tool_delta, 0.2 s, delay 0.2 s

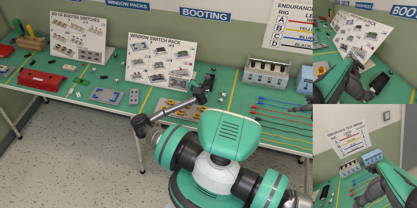R 572 1038 883, -47 58 67, 82 0 57, 96, tips 15 -12 123, 21 106 124, 4 106 125, -13 107 122, -28 104 102. L 183 1236 1225, 51 60 62, 77 0 -63, 50, tips 15 -2 124, 15 -91 125, 6 -44 75, -10 -40 66, -21 -39 59. Base. Camera 1338, -4 75 66, 100 6 0

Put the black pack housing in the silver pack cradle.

R499501500500500500500t500500500i500500500m500500500r500500500l500500500 L523497552516476485499t500500500m500500500r500500500l500500500
